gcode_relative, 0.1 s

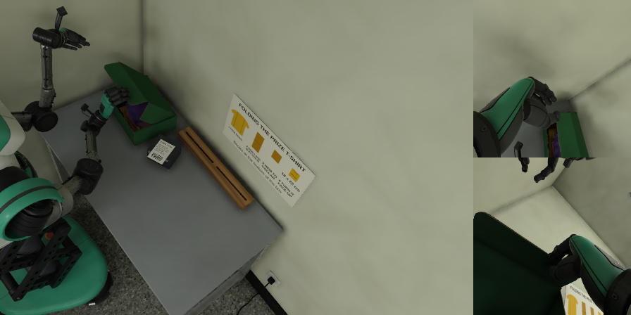R 597 128 277, 98 -14 13, -13 3 99, 0, tips 15 38 125, 22 52 125, 4 53 125, -12 53 122, -28 55 110. L 543 311 433, 75 -22 -62, -6 -96 27, 20, tips 15 -29 124, 21 -64 125, 4 -65 125, -12 -65 121, -28 -68 110. Base. Camera -18 -817 1534, 50 27 -82, 70 -69 19

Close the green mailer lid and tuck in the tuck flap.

T1 G91 G1 X0.5 Y0.3 Z-2.9
T1 M100 (index) -0.3 0.9 0.8
T2 G91 G1 X0.0 Y0.0 Z0.0 A0.0 B0.0 C0.0 S20.2
